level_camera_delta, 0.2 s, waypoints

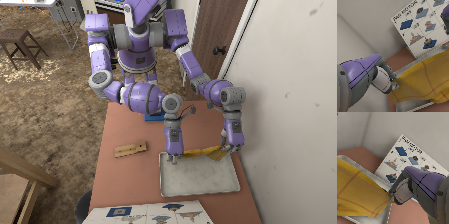R 66 629 254, 1 99 -12, 7 -12 -99, 2, tips 14 36 123, 18 49 125, 4 56 123, -12 48 122. L 271 617 287, 2 99 -12, -16 12 98, 1, tips 17 -31 124, 23 -46 124, 5 -48 125, -13 -47 122. Base. Camera 1564, 5 80 60, 100 -6 0

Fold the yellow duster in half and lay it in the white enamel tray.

R499499494499500500498t503515495i501488495m500500500r500500500 L499499498498500500499t500483495i497509496m500506497r500500500 B500500500
